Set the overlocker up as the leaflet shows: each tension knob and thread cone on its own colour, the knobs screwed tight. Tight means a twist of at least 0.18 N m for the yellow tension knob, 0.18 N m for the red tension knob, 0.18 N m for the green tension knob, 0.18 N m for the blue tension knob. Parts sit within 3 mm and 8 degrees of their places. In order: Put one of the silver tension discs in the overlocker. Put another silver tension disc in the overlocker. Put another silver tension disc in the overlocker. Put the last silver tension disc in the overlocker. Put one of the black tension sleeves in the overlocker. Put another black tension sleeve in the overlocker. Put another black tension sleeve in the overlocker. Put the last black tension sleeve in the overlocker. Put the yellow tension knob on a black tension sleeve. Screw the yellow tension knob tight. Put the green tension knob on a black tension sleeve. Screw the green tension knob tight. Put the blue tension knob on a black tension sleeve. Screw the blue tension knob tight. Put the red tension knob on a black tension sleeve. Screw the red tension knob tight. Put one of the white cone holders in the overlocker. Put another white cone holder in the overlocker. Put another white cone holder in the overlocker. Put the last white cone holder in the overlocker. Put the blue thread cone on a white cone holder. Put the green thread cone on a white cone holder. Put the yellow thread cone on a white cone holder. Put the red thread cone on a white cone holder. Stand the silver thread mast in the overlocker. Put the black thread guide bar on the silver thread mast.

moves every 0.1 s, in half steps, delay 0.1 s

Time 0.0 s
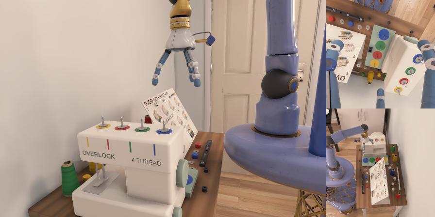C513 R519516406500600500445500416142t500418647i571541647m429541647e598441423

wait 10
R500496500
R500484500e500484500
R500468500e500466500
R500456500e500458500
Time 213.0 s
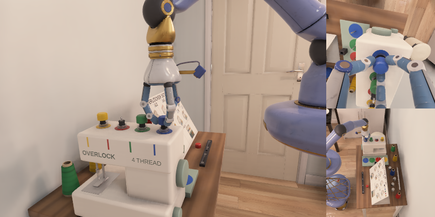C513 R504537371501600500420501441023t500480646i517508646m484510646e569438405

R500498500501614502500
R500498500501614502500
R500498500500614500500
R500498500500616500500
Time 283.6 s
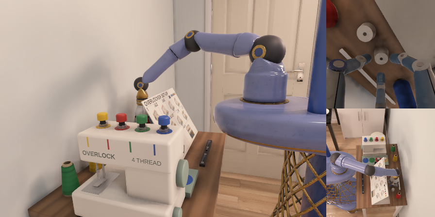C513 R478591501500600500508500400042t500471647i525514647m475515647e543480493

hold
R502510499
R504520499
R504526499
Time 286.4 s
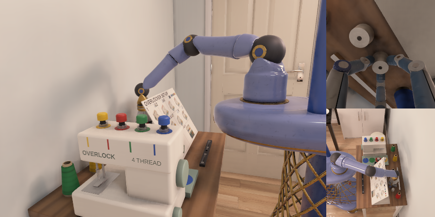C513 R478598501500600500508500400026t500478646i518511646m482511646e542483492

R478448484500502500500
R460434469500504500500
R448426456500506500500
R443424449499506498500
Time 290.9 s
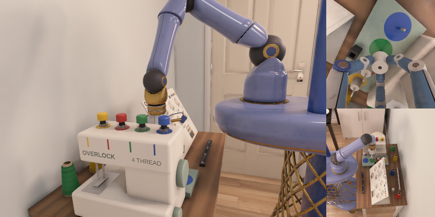C513 R500579407503600502473503404027t500478646i519510646m482510646e527448440

R500510500
R500510500
R500510500i489491494
R500510500
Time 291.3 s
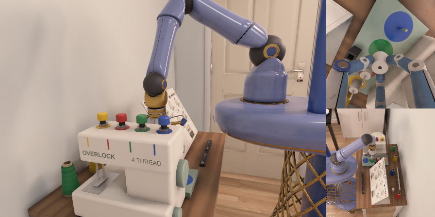C513 R500582407503600502473503404027t500478646i519510646m482510646e526450440

R501512502
R501512502
R500510500
R500510500
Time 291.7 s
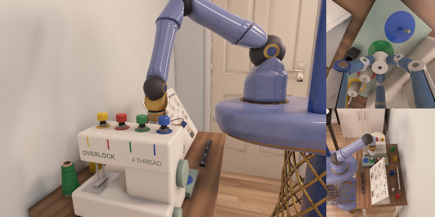C513 R500584407503600502473503404027t500478646i519510646m482510646e525452439

R500510500
R500510500
R500510500
R500510500
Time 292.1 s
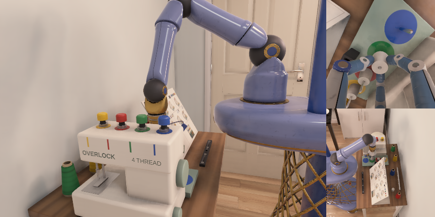C513 R500587407503600502473503404027t500478646i519510646m482510646e524453438

R500510500
R500510500
R500510500
R500510500
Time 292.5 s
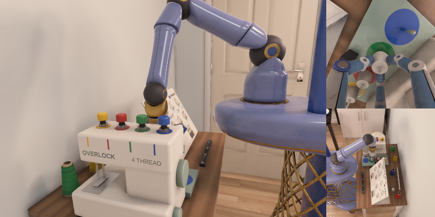C513 R500589407503600502473503404027t500478646i519510646m482510646e523455437

R500510500
R502512499
R500510500
R500510500
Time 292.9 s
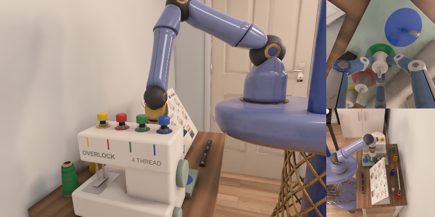C513 R500592407503600502473503404027t500478646i519510646m482510646e521457436

R500508500
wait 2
Rt500506498i494495498m505496498
R501500502t500499500i499500500m501500500
R501498502i501500500m499500500
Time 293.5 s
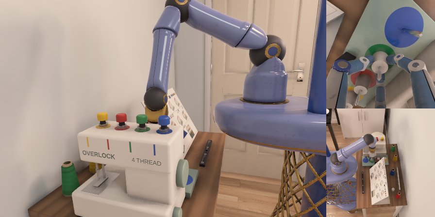C513 R500593407502600502473503404028t500477647i519510646m482510646e521457436

R500496500t500499500i501501500m499501500
R500492500t500498500i502501500m498501500
R500484500t500498500i502501500m498501500
R501462502t500496500i504503500m495503500
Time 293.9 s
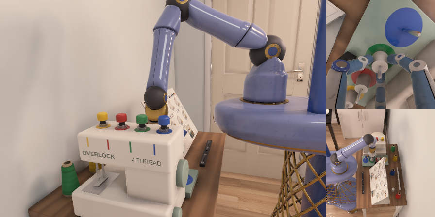C513 R500591407502600502473503404033t500474647i521511647m480512646e522456436

R499440504500502500500
R499418511500516500500
R497404518500530500500
R499398528499540498500i501501500e560438541
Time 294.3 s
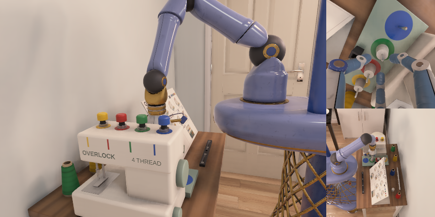C513 R500574410502600502462503408041t500471647i524514647m475514646e531444441

R495398537497546499500
R495402548499548498500
R493406557500548500500
R489412564500550500500
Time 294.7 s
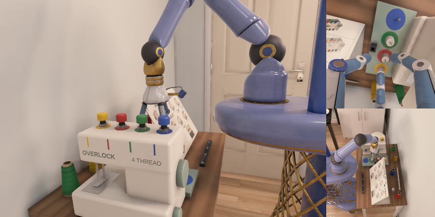C513 R498552420502600501432502426042t500471647i525514647m475514646e547431448

R490418573499550498500
R488426580499548498500
R487432584500548500500
R487438590500548500500
